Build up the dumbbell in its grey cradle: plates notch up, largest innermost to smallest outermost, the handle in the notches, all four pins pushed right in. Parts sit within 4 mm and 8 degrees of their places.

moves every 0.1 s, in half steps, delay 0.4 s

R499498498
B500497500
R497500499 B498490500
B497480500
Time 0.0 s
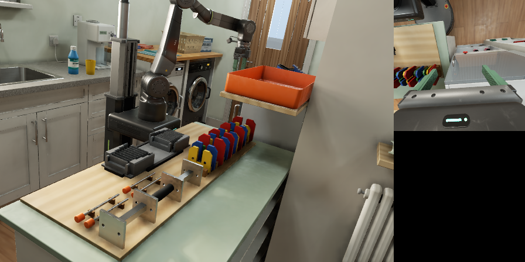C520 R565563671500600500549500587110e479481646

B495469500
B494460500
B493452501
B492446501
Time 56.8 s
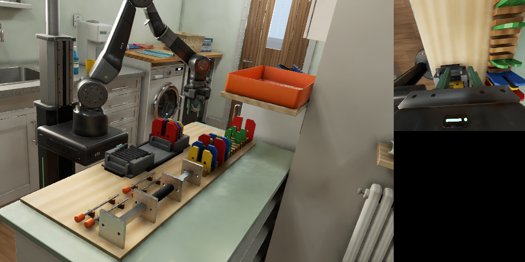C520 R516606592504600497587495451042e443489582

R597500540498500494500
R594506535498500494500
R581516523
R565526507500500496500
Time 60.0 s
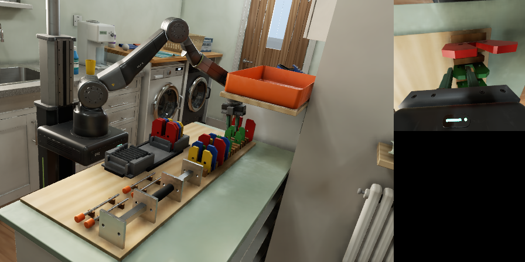C520 R560624606511599493587488452031e477516595

R480466510
R469442514502500499500
R453430518
R434432508501500502500
R419446494501500504500
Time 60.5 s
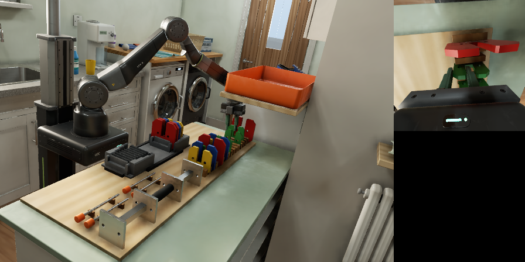C520 R558620607510599494587488452031e475514595

R408466477501500504500
R402482462501500504500
R402490456502500506500
R403494453502500506500
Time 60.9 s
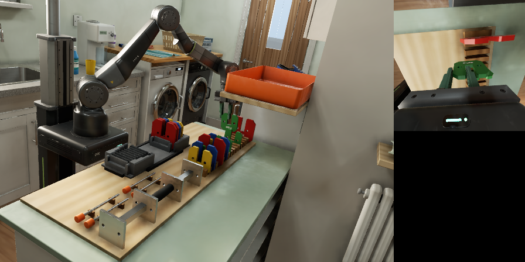C520 R545608609508600495587490452031e463502593

R403496453502500506500
R403496453501500504500
R402496451501500504500
R402496451501500504500
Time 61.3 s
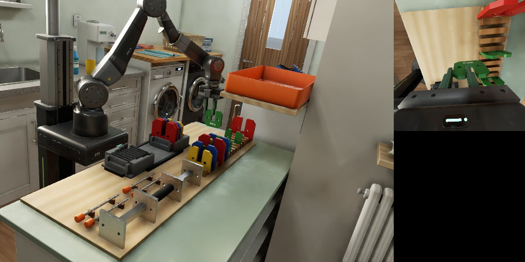C520 R524606600505600497587494451031e449492586

R405498453501500504500
R412500454
R431504460501500502500
R451508467
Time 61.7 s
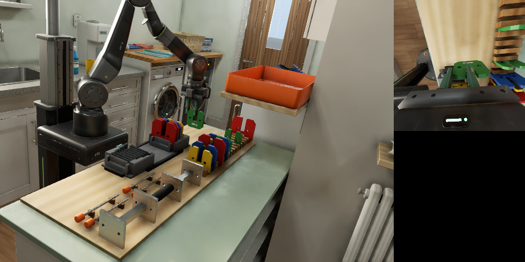C520 R503606590502600499587498451031e434485578

R475510479
R492508490
hold
hold
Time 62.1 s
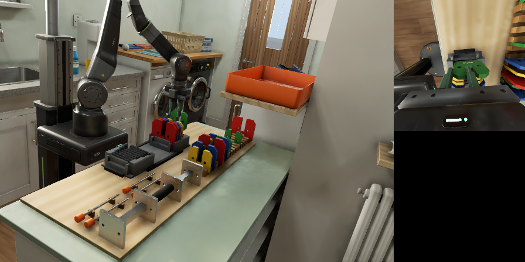C520 R487608581500600500587500451031e424481573

hold
hold
hold
R499498498
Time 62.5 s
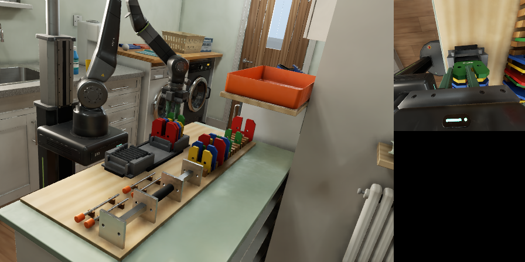C520 R486609580500600500587500451031e425482573

hold
R499498498
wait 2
R499504498
R499514496497502499500
R499520496
R499524498
R497524499
R497524499500500500510
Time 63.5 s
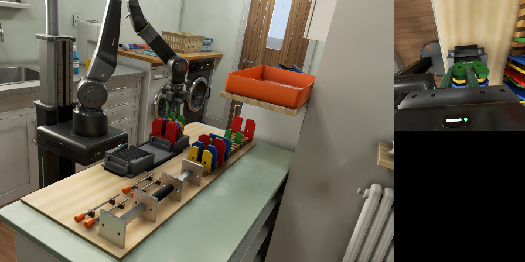C520 R486610580500600500587500451031e427482574

R499512498500500500508
hold
R497498499
R497500499
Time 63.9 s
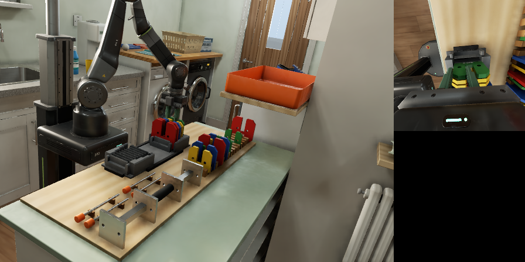C520 R486616580500600499587500451031e432484576

hold
hold
hold
hold
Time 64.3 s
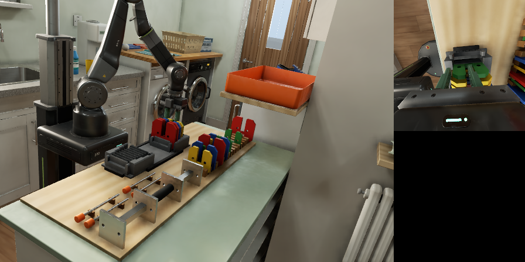C520 R486617580500600499587500451039e432484576

R500482500
R503466501
R510456505
R523456509500500500504
R548470514499500498500
R574486519499500496500
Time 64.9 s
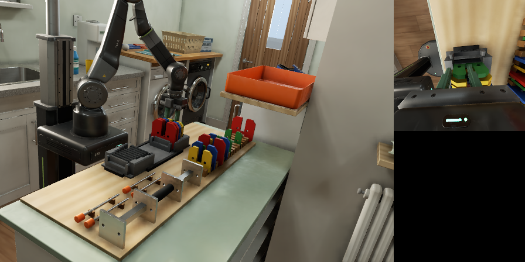C520 R487615580500600499587500451039e429483575

R590496524499500496500
R597500525498500494500
R600500526498500494500
R600500526498500494500
